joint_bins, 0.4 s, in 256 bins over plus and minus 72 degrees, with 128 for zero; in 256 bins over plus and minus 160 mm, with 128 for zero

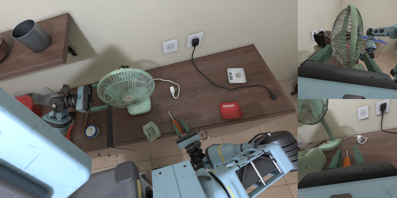R joints 60 77 -121 126 -86 -83 -46, 315 -335 56, 99 16 -1, 16 -99 0, 36. L joints 68 18 -39 96 -70 59 -54, 482 -55 282, -13 -99 -7, -99 13 0, 100. Torso joints 442. Base. Camera 170 -265 786, 42 6 -91, -26 -95 -18

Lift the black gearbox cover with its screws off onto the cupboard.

147 148 146 136 147 163 137 83 125 133 133 122 134 136 115 233 128 128 128 128
